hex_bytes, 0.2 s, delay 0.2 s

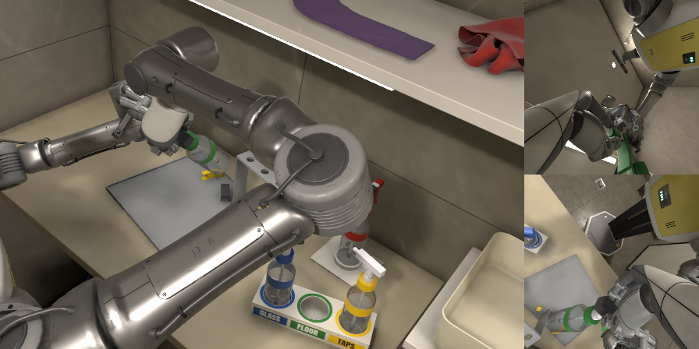R -98 610 854, 10 67 74, -54 66 -52, 17, tips 16 33 134, 25 66 135, 8 66 134, -11 47 60. L -140 608 899, 75 -1 -66, 42 78 47, 2, tips 16 -37 133, 17 -62 135, 7 -48 68, -11 -47 60. Base. Camera 976, 6 63 78, 99 -10 0

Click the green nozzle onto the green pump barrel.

7EF80280B800800800FC18008008008008008008008008008008008007F97FB825800800800FFF800800800800800800800800800800800800800800800
